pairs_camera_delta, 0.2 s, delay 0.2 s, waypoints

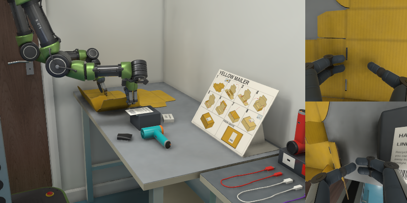R -117 2 1724, -13 81 57, 39 57 -73, 0, tips 0 -8 129, 12 7 131, -12 10 130. L -282 -45 2070, 21 86 47, 35 38 -86, 47, tips 0 33 130, 12 -31 131, -12 -31 130. Base. Camera 1429, 0 -95 -31

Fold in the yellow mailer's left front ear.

R: position x=-18 y=-19 z=+3 rotation rx=+8.3 ry=-1.1 rz=+3.4 grip=+47 thumb thumb_x=+0 thumb_y=-24 thumb_z=+0 index index_x=+0 index_y=+24 index_z=+1 middle middle_x=+0 middle_y=+22 middle_z=+0 | L: position x=+23 y=-26 z=+57 rotation rx=+8.7 ry=+26.0 rz=+10.7 grip=+1 thumb thumb_x=+0 thumb_y=+0 thumb_z=+1 index index_x=+0 index_y=+1 index_z=+0 middle middle_x=+0 middle_y=+0 middle_z=+0 | base forward=+0 left=+0 turn_left=+0.0
